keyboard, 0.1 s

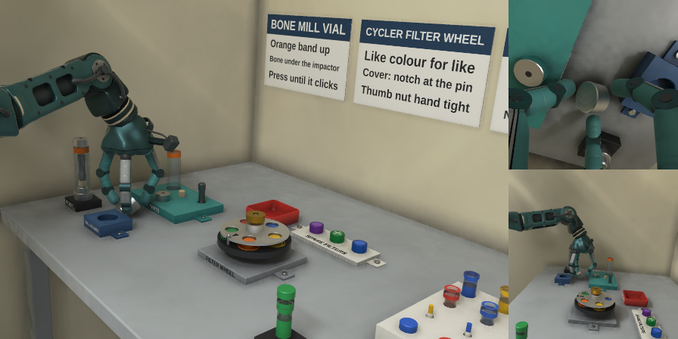R -216 351 960, 0 100 -1, -80 0 -60, 46, tips 0 -31 153, 27 16 153, -27 16 152. Camera 1230, 1 28 96, 100 -5 0

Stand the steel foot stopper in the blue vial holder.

> f1 x10 thumb 0 1 0 index -1 -1 0 middle 1 -1 0
